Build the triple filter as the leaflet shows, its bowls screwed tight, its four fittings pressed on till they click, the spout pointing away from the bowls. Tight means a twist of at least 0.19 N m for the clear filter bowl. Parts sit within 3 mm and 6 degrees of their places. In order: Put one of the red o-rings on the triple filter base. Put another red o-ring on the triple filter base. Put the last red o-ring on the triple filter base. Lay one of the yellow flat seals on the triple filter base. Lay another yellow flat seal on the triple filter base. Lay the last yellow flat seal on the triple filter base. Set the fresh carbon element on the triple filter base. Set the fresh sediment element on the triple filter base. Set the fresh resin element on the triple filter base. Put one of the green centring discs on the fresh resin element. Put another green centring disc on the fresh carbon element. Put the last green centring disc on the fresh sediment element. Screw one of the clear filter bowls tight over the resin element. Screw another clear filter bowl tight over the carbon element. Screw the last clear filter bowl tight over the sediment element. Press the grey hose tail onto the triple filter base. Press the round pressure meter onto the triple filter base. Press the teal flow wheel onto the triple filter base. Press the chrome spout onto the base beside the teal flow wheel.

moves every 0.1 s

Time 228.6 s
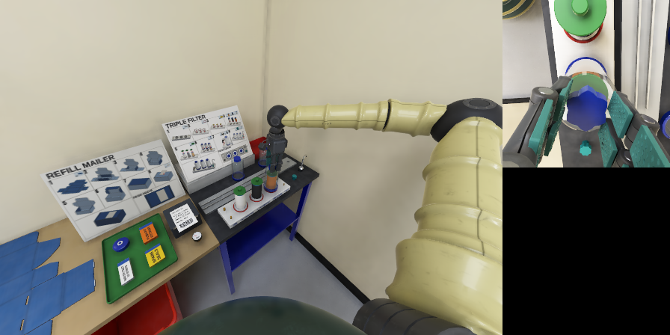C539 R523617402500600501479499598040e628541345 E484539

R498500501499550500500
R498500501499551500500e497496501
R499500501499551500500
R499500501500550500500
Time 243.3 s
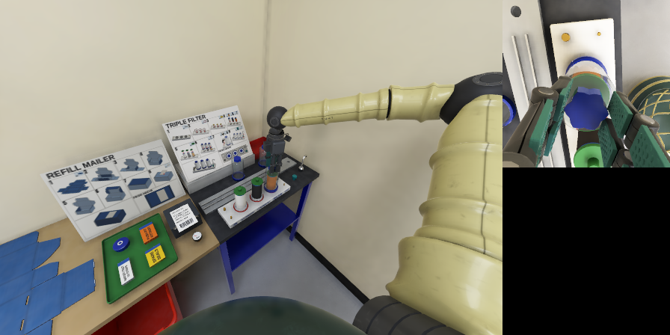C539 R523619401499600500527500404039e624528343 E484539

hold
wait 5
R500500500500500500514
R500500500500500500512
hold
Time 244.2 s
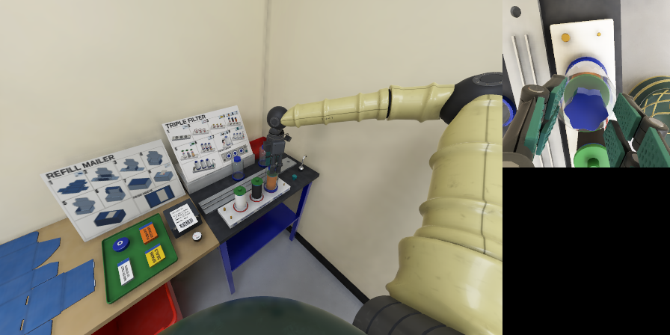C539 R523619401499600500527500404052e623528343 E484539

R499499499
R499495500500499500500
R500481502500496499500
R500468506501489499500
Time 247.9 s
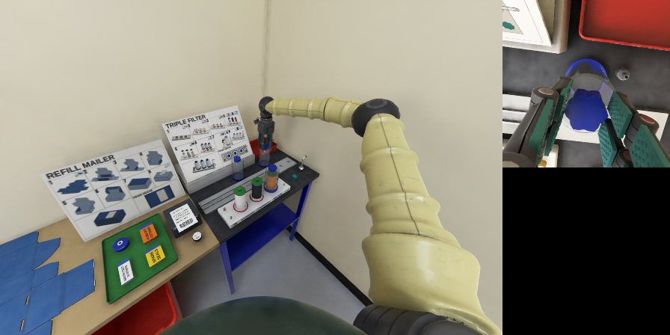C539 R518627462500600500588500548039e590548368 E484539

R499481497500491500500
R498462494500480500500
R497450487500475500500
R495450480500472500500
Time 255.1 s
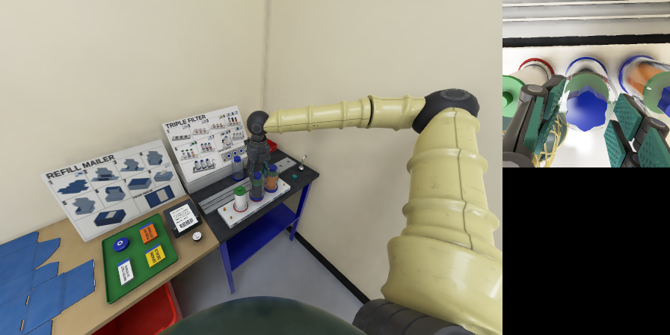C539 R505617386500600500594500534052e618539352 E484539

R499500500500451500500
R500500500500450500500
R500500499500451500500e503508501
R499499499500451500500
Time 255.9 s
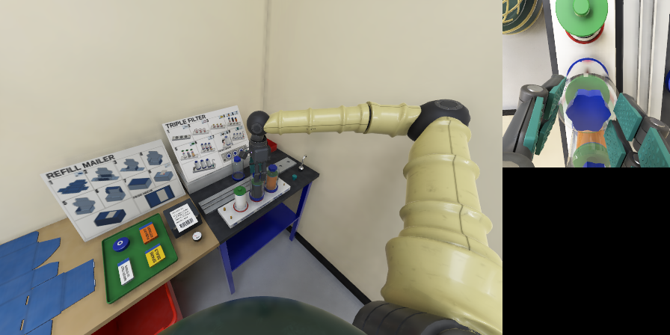C539 R505617387500600500461500592052e619544353 E484539

R499499500500451500500
R499500499500451500500e502508501
R500500499500451500500
R500500500500451500500
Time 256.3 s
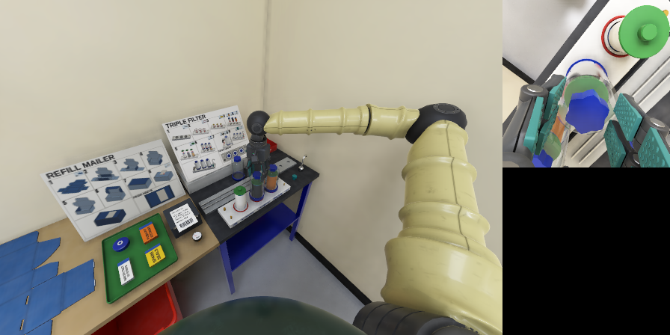C539 R505617386500600500408500540052e620547353 E484539

R499500500500451500500
R499500499500450500500e502507501
R499500500500450500500
R500500500500454500500
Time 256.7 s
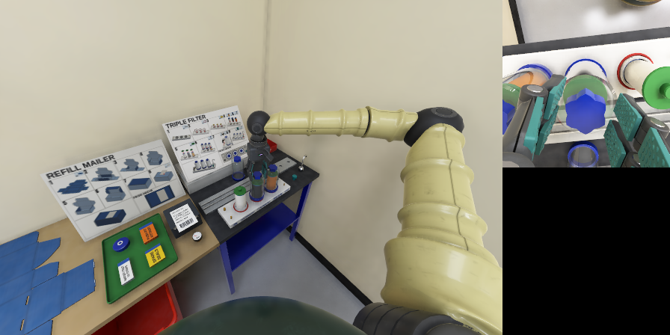C539 R505618387500600500406500465052e620550353 E484539

R500500500500472500500
hold
hold
hold
R499499500
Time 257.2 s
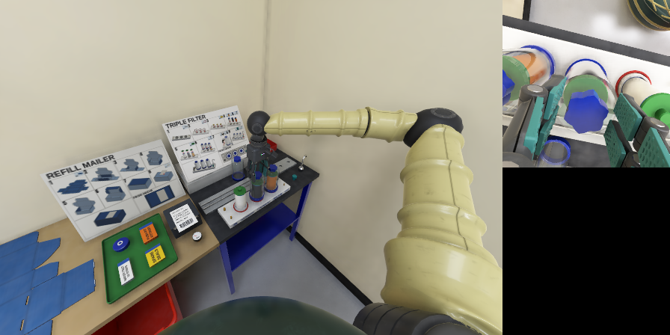C539 R505618387500600500418500443052e620550353 E484539

R499498500500500500474
R499499500
hold
R499500500
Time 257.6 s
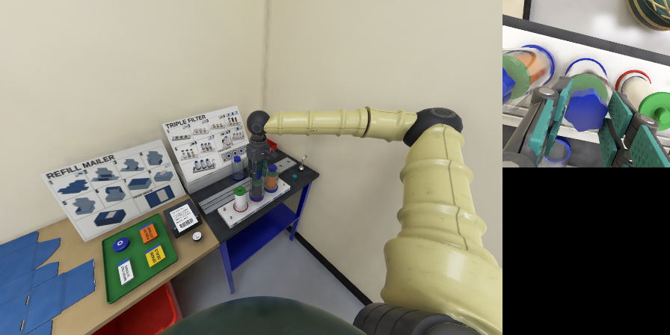C539 R505617387500600500418500443039e620550354 E484539

R499500500500503500500
R499500500500521500500e500500500
R499501500500541500500
R499501500500549500500
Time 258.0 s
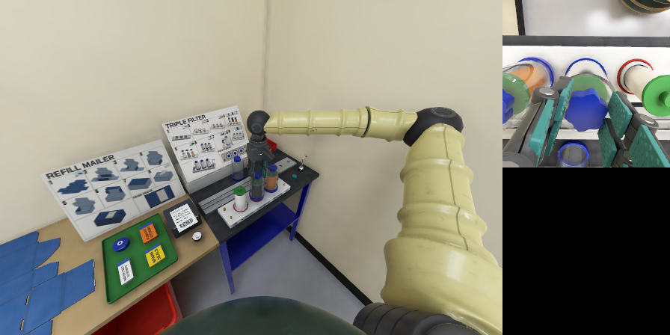C539 R504617387500600500404500472038e620549353 E484539

R499501500500550500500e498496500
R499501500500550500500
R499501500500550500500
R499501500500550500500e498496500
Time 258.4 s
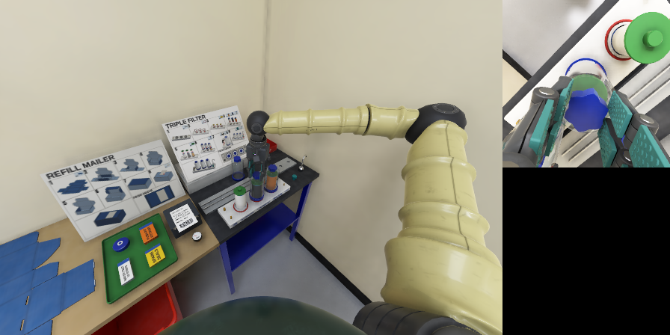C539 R504617387500600500412500547038e619546353 E484539

R500501500500550500500
R500501500500551500500
R500501500500550500500e499495499
R500501500499550500500
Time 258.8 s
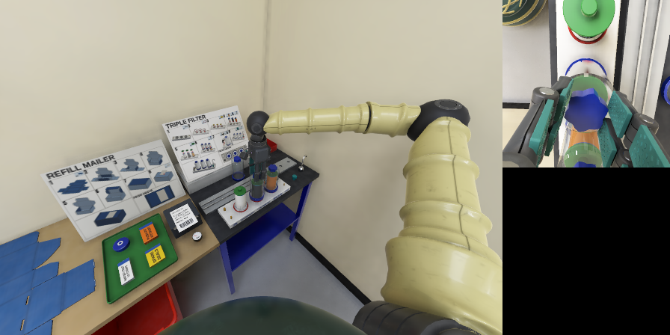C539 R505617387500600500469500595038e619544353 E484539

R500501500499551500500
R500501500499551500500e498496500
R500501500499550500500
R500501500499550500500
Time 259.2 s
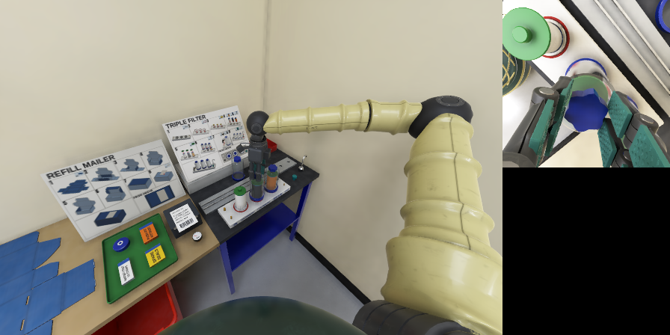C539 R505618387500600500545500589038e618541352 E484539

R500501500499550500500e498495499
R499501500499550500500
R499500500499550500500
R499500499500550500500e499494499
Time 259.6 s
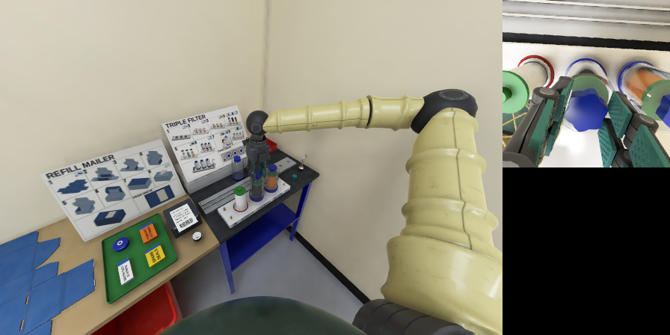C539 R504617387500600500595499532038e617537352 E484539

R499500499500550501500
R500500500500549501500
R499500500500550501500
R499500500500550501500e499494498
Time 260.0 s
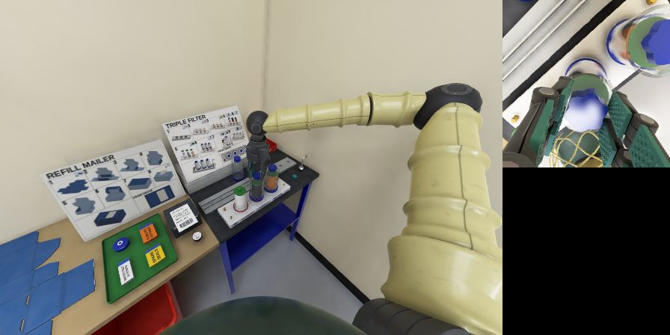C539 R505618387500600500590500457038e616534351 E484539

R499500500500550501500
R499500500500549501500
R499500500500537501500
R499500500500522500515e500500500
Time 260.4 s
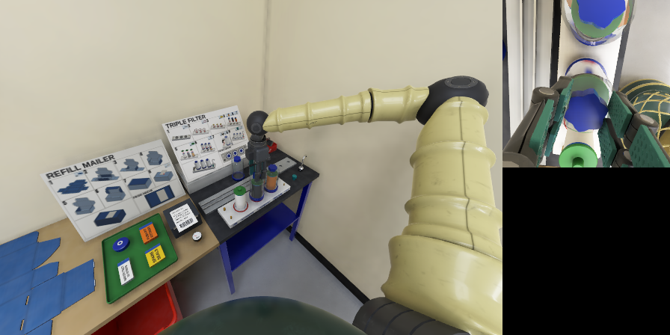C539 R505618387500600500543500410038e615530350 E484539

R499500500500510500513
hold
hold
R499499499500499500500
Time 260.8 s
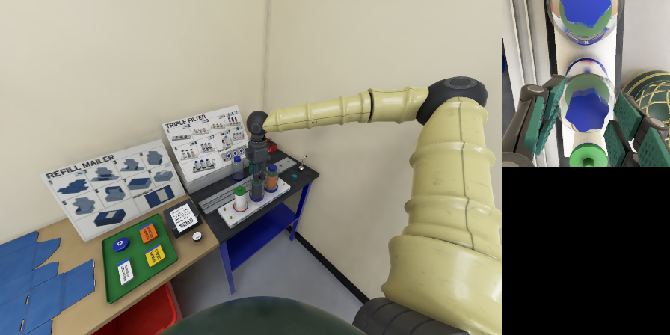C539 R504618387500600500534500406052e615531350 E484539

R500500499500483500500
R500500500500463500500
R500500500500453500500
R499500500500451501500
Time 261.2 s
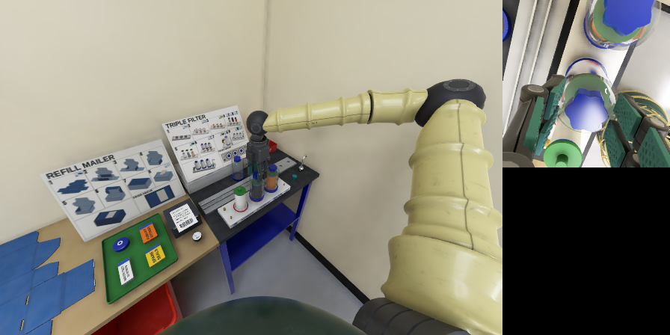C539 R504618387500600500573499432052e616533351 E484539

R499500499500451501500e504511502
R500500500501451500500
R500500500501450500500
R500500499500450500500e501509502
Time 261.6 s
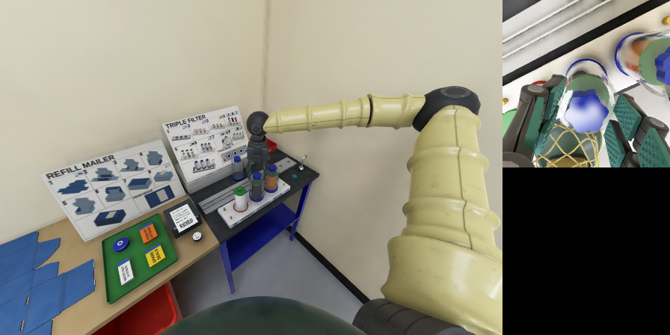C539 R504618387500600500600500501052e617537351 E484539

R500499499500451500500
R500500500500451500500
R499500500500450500500e502509502
R499500500500451500500
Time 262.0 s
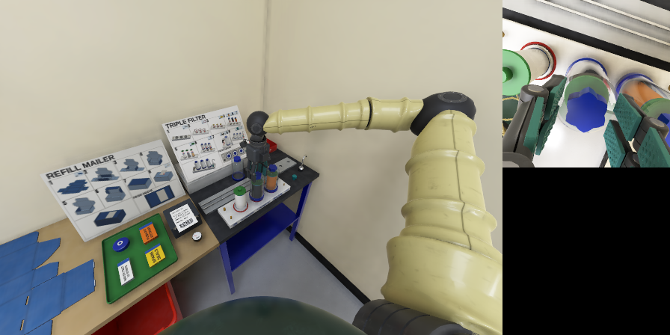C539 R504618387500600500572500570052e618540352 E484539

R500500500500451500500
R500500499500450500500
R499500499500451500500e501508502
R499499500500451500500
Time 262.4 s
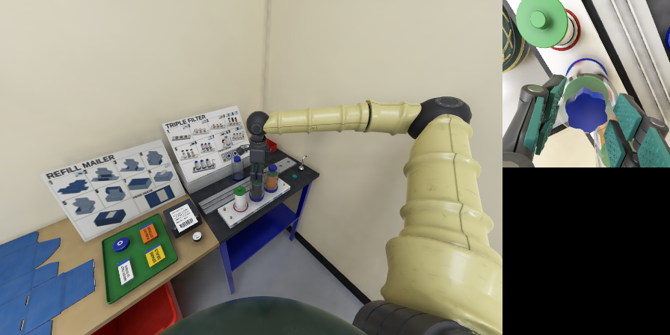C539 R504618387500600500504500600052e619543353 E484539

R500500500500451500500
R500500500500451500500
R499499500500451500500e502508501
R499499500500451500500
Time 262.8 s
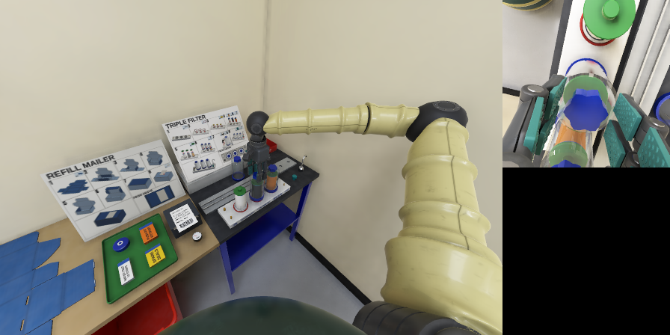C539 R504618387500600500434500575052e619546353 E484539

R500501500500451500500
R500500500500450500500
R500500499500451500500e501507501
R499500499500451500500
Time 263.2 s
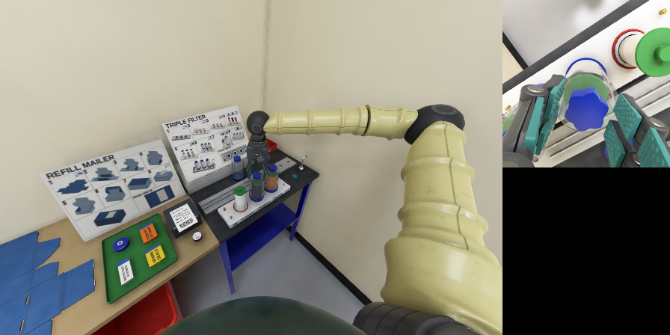C539 R505618387500600500400500509052e620548353 E484539

R499500500500451500500
R499500500500452500500
R500500499500467500500
hold
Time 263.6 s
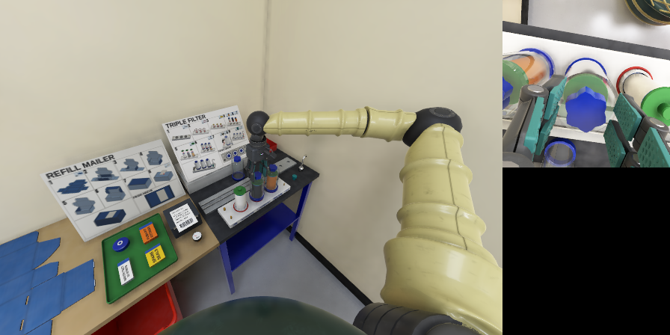C539 R505618387500600500416500446052e620550354 E484539

hold
R499499500
R499499500500500500474
hold
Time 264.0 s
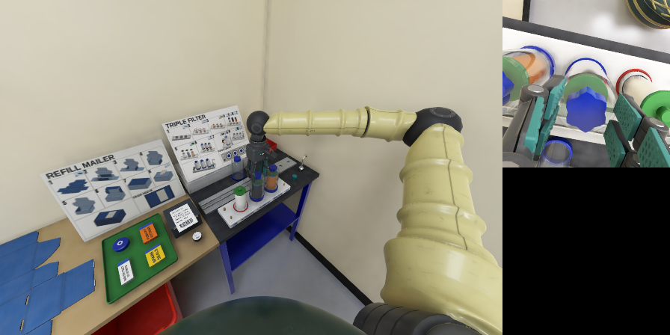C539 R504618387500600500416500445048e620550354 E484539

hold
hold
R499500499500501500500
R500500499500517500500e501502500
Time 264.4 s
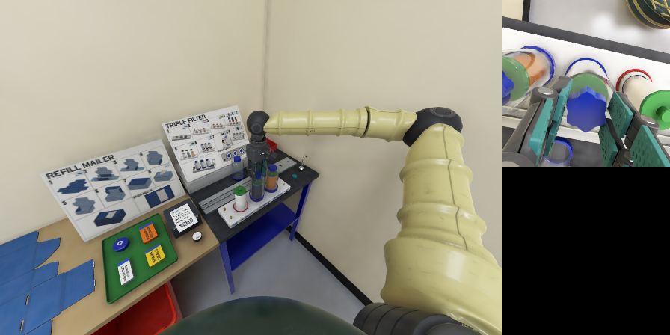C539 R504618387500600500416500446040e620549354 E484539

R500500499500538500500
R499500499500548500500
R499500499500550500500
R499500499500549500500e498497500
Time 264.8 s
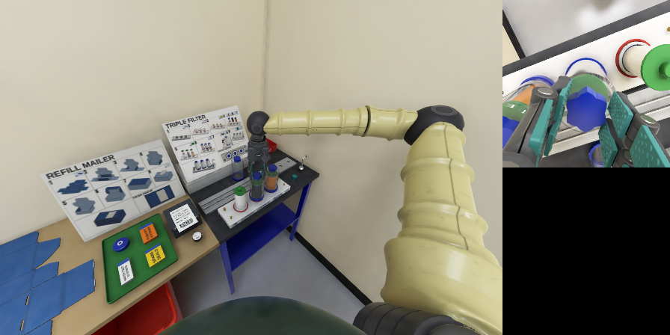C539 R504618387500600500400500509040e620548353 E484539

R499500499500550500500
R499500499500550500500
R499500499500549500500e497495500
R499500500500550500500
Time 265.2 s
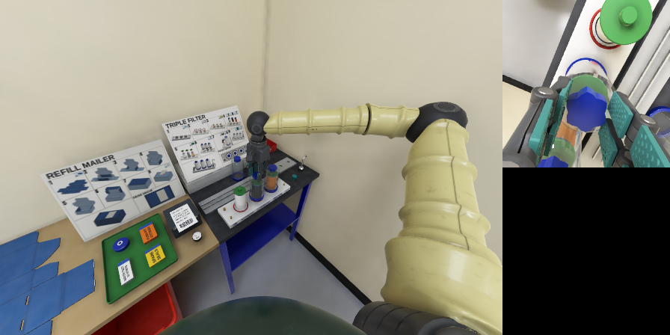C539 R505618387500600500434500575040e619546353 E484539

R499500500500550500500
R499500500500550500500e497495500
R499500500500550500500
R499500500500550500500
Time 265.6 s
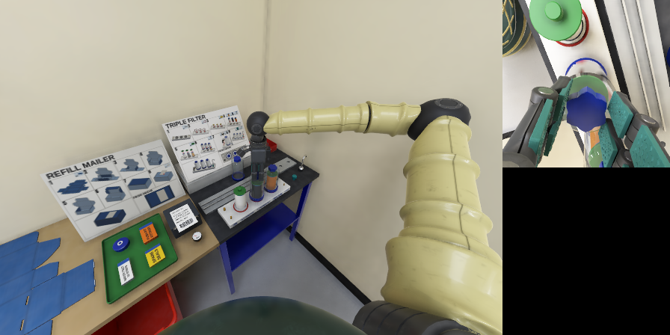C539 R504618387500600500505500600040e619543352 E484539

R499500500499550500500e497495500
R499500500499550500500
R499500500499550500500
R499500500499549500500e499495499
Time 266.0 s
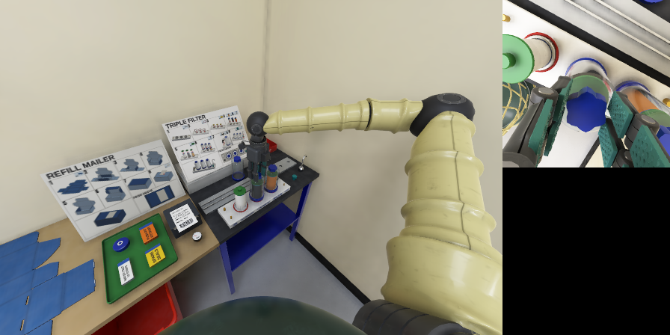C539 R505618387500600500573500568040e618540352 E484539

R499500500499550500500
R499500500499550500500
R499500500500550500500e499494499
R499499500500550500500
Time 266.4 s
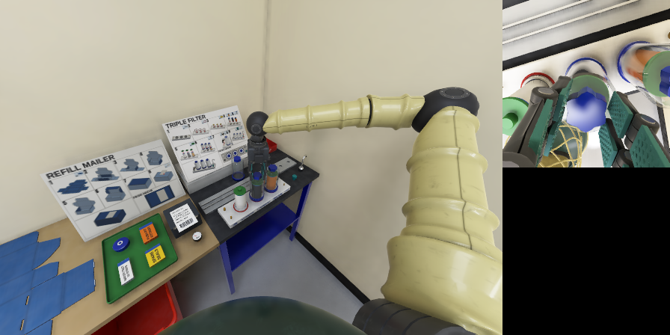C539 R505618387500600500600500498040e617537352 E484539

R499499500500550501500
R499499500500550501500
R499499500500550501500e499494498
R499499500500549501500
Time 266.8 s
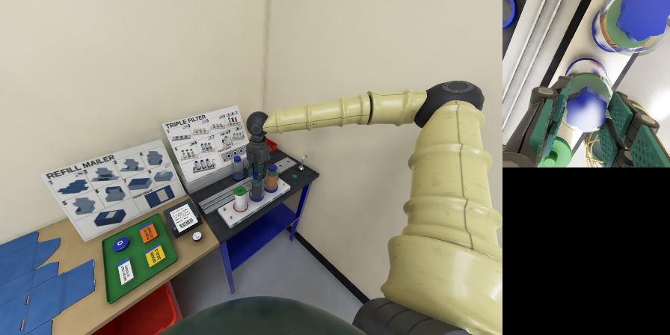C539 R505618387500600500577500436040e616533351 E484539

R500499500500540501500
R500499500500525500515
R499499500500512500512
hold
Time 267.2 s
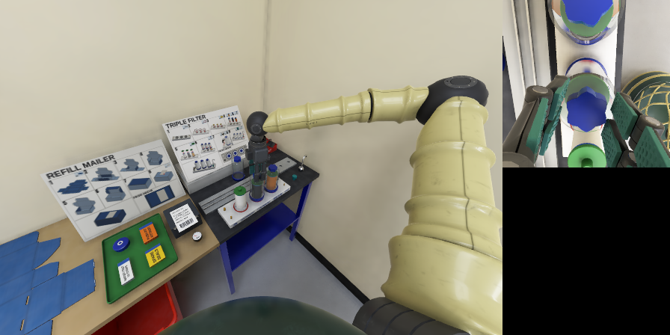C539 R504618387500600500535500406055e615531350 E484539

R500500500500501500500
R500500500500500500500
R500500499500486500500e503506501
R500500499500465500500
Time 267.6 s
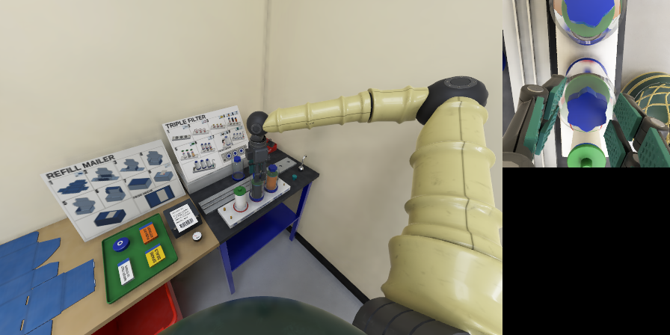C539 R505618387500600500542500409052e616532350 E484539

R500500500500453500500
R499500500500450500500
R499500499500450500500e503511502
R499499500500450500500
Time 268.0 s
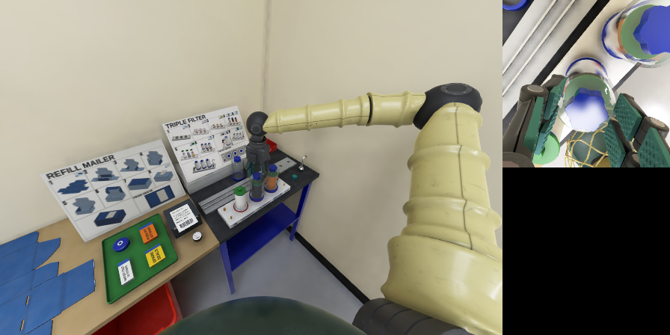C539 R504618387500600500593500462052e617535351 E484539

R500500500500450500500
R500500500500450500500
R500500499500450500500e503510502
R500500499500450500500
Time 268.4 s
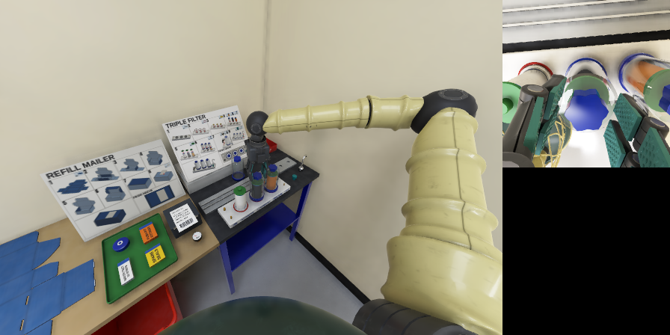C539 R505618387500600500593500538052e618539352 E484539

R500500500500450500500
R499500500500450500500
R499499500500450500500e503509501
R499500499500450500500
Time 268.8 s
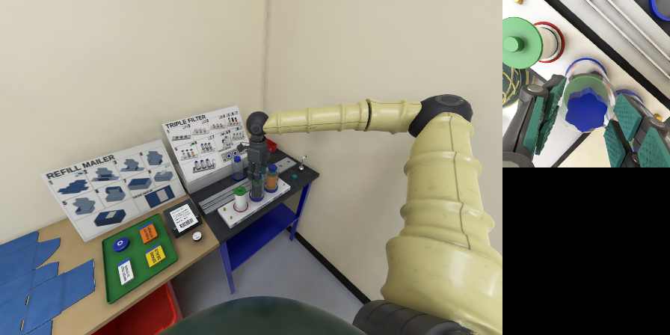C539 R505618387500600500540500592052e618542353 E484539

R500500500500450500500
R500499500500450500500
R500500499500450500500e502508501
R500500500500449500500
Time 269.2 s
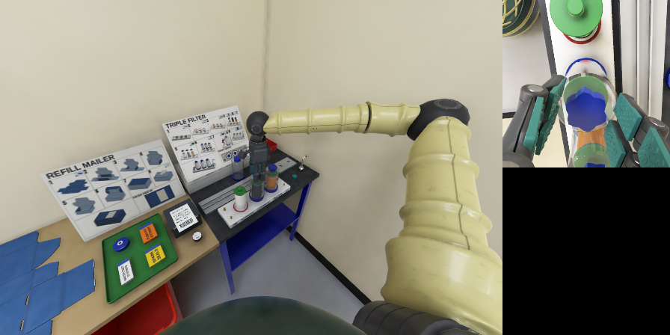C539 R505618387500600500464500593052e619545353 E484539

R500500500500449500500
R499500500500450500500
R499500499500450500500e500509502
R499500499500450500500
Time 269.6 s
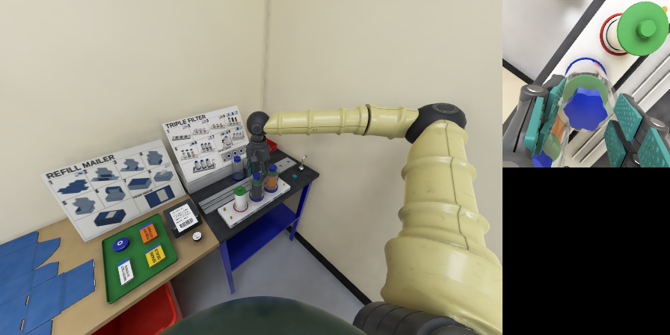C539 R505618387500600500409500541052e620548353 E484539

R500500500500450500500
R500500500500450500500
R499500500500450500500e501506501
R499499500500459500500
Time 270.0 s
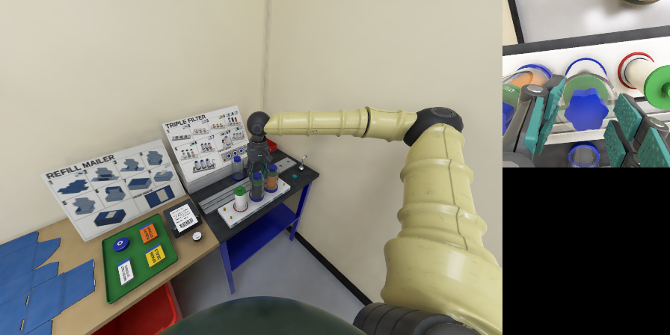C539 R505618387500600500406500466052e620550354 E484539

R500500500500480500500
hold
hold
hold
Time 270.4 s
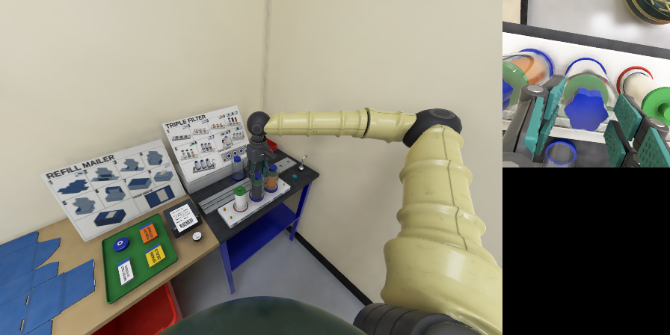C539 R505618387499600500414499450052e620550354 E484539

R499499500500500500474
hold
hold
R500500499
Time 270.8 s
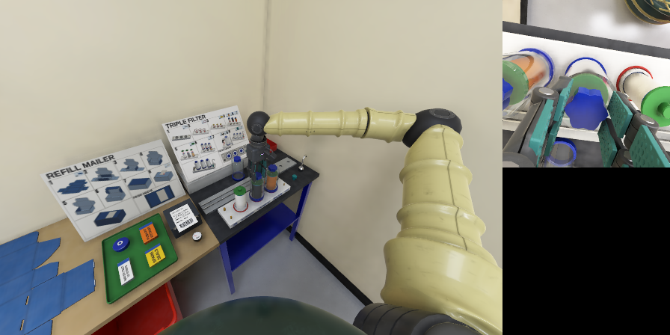C539 R504618387499600500414499450039e620550354 E484539

R500500499500510499500
R500500499500530499500
R500500499500544499500e499497500
R500500499500549499500
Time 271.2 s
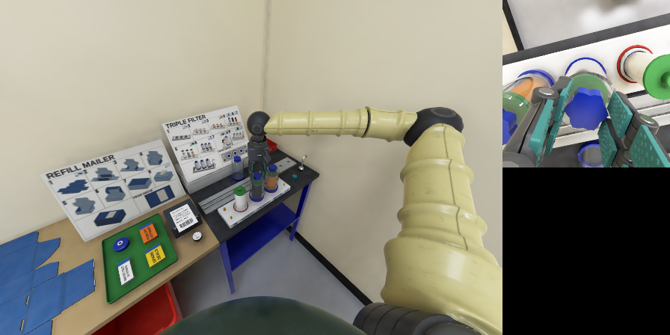C539 R505618387499600500400499496039e620549353 E484539

R499500499500551499500
R499500499500551499500
R499500499500550499500e499496500
R499500499500550499500
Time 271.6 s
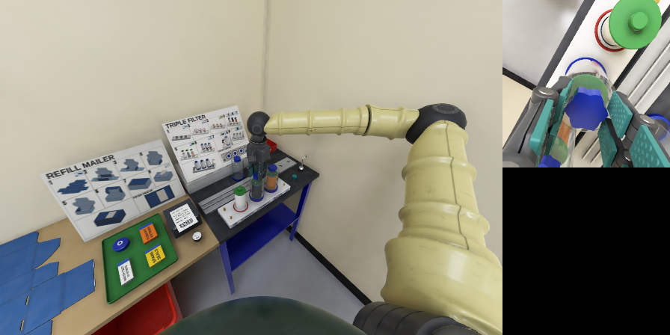C539 R505618387500600501426499567039e620547353 E484539

R499500499499550499500
R499500499499551499500
R499500499499550500500e498496500
R499500499499550500500
